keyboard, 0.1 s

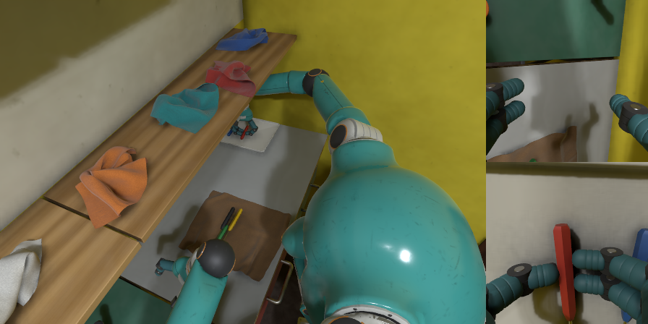R -57 833 990, -1 100 0, -94 -1 35, 10, tips 0 -15 129, 12 12 131, -12 13 131. L -220 708 288, -56 82 14, -73 -56 38, 79, tips 0 49 145, 12 -47 147, -12 -48 147. Base. Camera 1659, -5 71 70, 100 7 0

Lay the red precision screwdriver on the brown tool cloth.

R> r4 x10
